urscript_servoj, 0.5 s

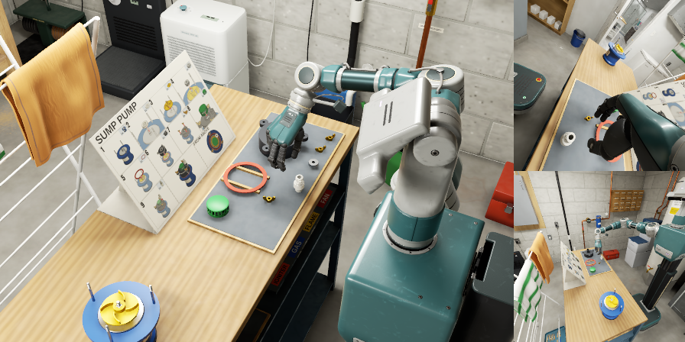R joints 62 83 -75 82 127 -71 -88, 439 -429 123, 0 1 -100, 26 96 1, 40, tips 15 20 124, 24 74 125, 6 74 125, -10 40 66, -21 39 59. Torso joints 758. Base. Camera -16 620 1194, 33 -64 -70, -89 -45 -1
servoj([1.0795, 1.4566, -1.3131, 1.4307, 2.2201, -1.2384, -1.5317])
rq_move(149)
set_thumb([0.015, 0.020, 0.124])
set_index([0.024, 0.074, 0.125])
set_middle([0.006, 0.074, 0.125])
set_ring([-0.010, 0.040, 0.066])
set_little([-0.021, 0.039, 0.059])
set_torso([0.758])
set_base([0.000, 0.000, 0.0000])

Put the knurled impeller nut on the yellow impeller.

servoj([1.1164, 1.3729, -1.4511, 0.9669, 2.3200, -1.4564, -1.9602])
rq_move(148)
set_thumb([0.015, 0.019, 0.124])
set_index([0.023, 0.075, 0.125])
set_ring([-0.010, 0.040, 0.067])
set_torso([0.757])
set_base([0.000, 0.000, 0.0001])
